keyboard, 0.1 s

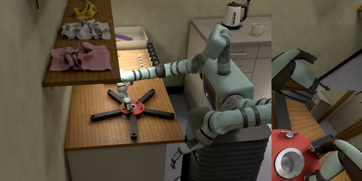R -53 1068 1467, 0 100 1, 35 1 -94, 46, tips 13 10 104, 20 70 105, 5 68 105. L 184 811 780, 0 100 0, 96 0 29, 81, tips 13 10 103, 18 -89 104, 3 -90 105. Base. Camera 1123, 0 54 84, 100 0 0

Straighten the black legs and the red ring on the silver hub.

R> q2
